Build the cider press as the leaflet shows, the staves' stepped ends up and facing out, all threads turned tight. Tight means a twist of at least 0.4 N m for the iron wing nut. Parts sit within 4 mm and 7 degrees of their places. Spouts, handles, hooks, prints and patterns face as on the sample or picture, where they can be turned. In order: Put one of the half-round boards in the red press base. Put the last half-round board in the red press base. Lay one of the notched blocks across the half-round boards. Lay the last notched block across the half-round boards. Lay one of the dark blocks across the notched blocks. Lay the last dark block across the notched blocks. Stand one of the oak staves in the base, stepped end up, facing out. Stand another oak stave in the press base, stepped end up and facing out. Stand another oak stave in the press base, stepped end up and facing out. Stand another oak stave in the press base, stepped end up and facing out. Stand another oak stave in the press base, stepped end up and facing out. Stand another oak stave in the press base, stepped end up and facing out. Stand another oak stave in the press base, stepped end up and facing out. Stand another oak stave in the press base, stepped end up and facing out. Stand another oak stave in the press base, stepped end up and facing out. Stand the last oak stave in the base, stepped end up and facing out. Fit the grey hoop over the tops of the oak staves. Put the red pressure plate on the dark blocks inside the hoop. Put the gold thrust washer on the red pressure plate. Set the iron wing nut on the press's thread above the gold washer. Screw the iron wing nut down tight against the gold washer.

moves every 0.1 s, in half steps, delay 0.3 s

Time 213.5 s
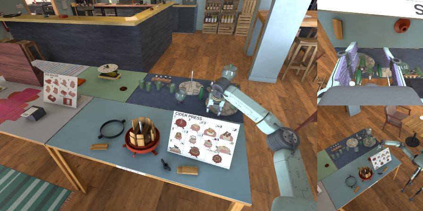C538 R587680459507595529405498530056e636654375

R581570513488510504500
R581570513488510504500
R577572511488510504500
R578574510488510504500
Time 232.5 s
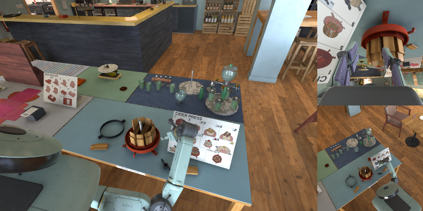C538 R510694422463579549420500440056e498695326

R502502501500502500500
R500500500
hold
hold
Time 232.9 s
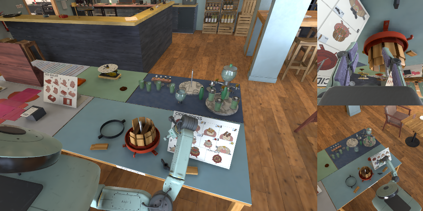C538 R512693421468584544420500440056e499690325

hold
R499498502
R500492507503500499500
R500472523512502500500
R501442545522504502500
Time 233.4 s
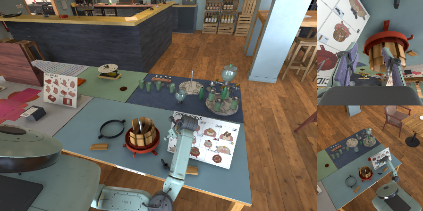C538 R512693422468584544419500441056e499690325

R502408567533504503500
R499374583546506504500
R495338590558508509500
R494300587566508514500e501482561
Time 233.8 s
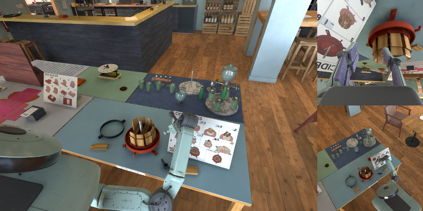C538 R513681431468576557418508443056e499687330

R492266579576508520500e499482572
R495244560584506527500e496480577
R501230529588504536500e490484583
R516232496589502546500e487482581
